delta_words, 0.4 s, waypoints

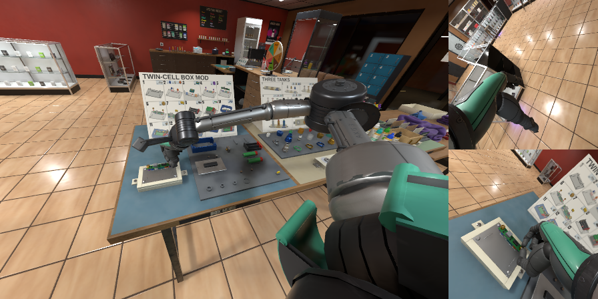R -157 363 397, -4 100 4, -61 -5 79, 0, tips 17 36 106, 19 56 108, 7 44 72, -9 41 65, -21 40 58. L -543 102 -3, 0 100 0, 95 0 -31, 96, tips 15 12 123, 21 -106 124, 4 -106 125, -13 -107 122, -28 -104 102. Base. Head -40 30. Camera 400, 5 59 81, 100 -9 0

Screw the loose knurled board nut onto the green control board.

R down 1 open 4t495498499i504504499m500500499r500500499l500500500 L right 0
